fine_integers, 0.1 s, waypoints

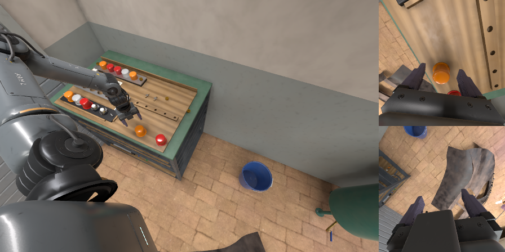R 363 -337 266, 0 0 -100, 0 -100 0, 94. L 171 604 105, 0 0 -100, 100 -5 0, 78. Base. Head 55 61. Camera 197 54 830, 27 40 -87, 82 -57 0
36256,-33657,26639,31410,-4,-5,9400,17144,60403,10503,-22726,-21669,-68,7770,0,0,0,9684,10652

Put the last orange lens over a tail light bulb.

36263,-33651,26660,31419,-5,-1,9400,17491,57379,9703,-22741,-21682,-2,7770,-35,-22,-1,9582,10652
